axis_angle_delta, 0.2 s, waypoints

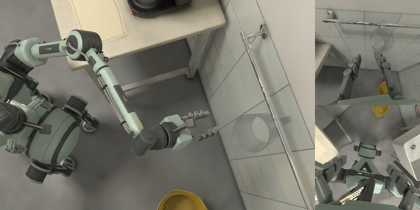R 332 34 343, 0 0 -100, 0 -100 0, 116. L 755 278 289, 54 59 -60, 82 -54 20, 42. Camera 686 88 1286, -9 17 -98, 89 46 0

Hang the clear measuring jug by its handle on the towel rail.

done
